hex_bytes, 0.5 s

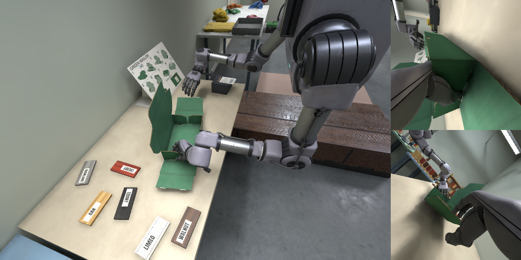R -67 607 951, -35 80 -48, -12 -55 -83, 47, tips 15 16 125, 23 77 126, 5 78 125, -14 78 122, -35 78 110. L -133 694 557, -71 70 11, -17 -2 -99, 0, tips 15 -40 125, 21 -53 124, 5 -51 125, -11 -48 121, -30 -55 108. Base. Camera 714, -5 68 73, 100 7 0

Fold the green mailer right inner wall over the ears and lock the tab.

8017668AA8D18147AC6947FE7BB7FF80D83E8008008408007FE83F8017F484E8018088008077F77757EFFFF800800800800800800800800800800800800800800800800800800
